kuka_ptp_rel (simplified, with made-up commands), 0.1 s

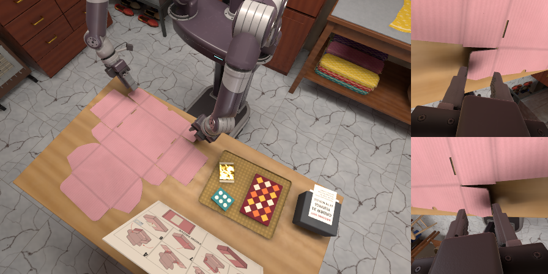R joints 14 25 40 87 40 42 -47, 432 -183 856, 0 45 -89, 0 -89 -45, 42. L joints 14 29 32 93 42 41 -50, 432 182 856, 0 -45 -89, 0 -89 45, 41. Torso joints 675. Base. Camera 724 433 1656, -34 -24 -91, -61 79 1

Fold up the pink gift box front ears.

R: PTP_REL {A1 0.01, A2 -0.11, A3 0.04, A4 0.10, A5 0.03, A6 -0.03, A7 -0.06}
R: GRIP(34.7)
L: PTP_REL {A1 0.02, A2 -0.09, A3 0.02, A4 0.09, A5 0.03, A6 -0.02, A7 -0.07}
L: GRIP(34.8)
